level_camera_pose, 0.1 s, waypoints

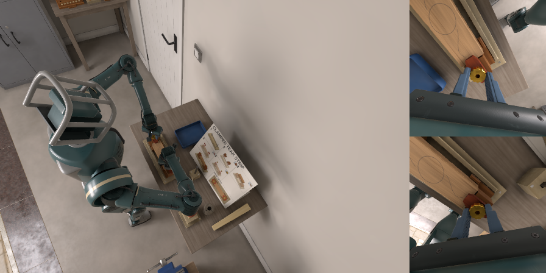R -76 1278 452, 0 100 -1, 99 0 -13, 31. L -187 1276 646, 1 100 1, -96 0 28, 31. Base. Camera 2189, 9 88 46, 99 -10 0
R481819363500600499599500487031 L453819411501600501404500528031 B500500500

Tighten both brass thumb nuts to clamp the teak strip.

R481819364500600500583500445001 L453819411500600501426499568001 B499500500
